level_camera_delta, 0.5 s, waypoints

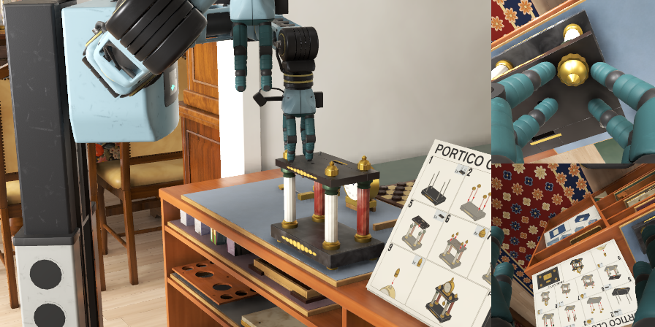R 8 179 1232, 0 100 0, 1 0 100, 112, tips 19 -66 131, 19 66 131, -19 66 131, -19 -66 131. L 99 396 1627, 0 100 0, -5 0 100, 28, tips 19 22 131, 19 -22 131, -19 -22 131, -19 22 131. Base. Camera 603, -1 25 97, 100 2 0

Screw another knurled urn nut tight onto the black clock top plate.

R500500500i500500500m500500500 L500500500500500500479t500495499i500505499m500505500r500495500
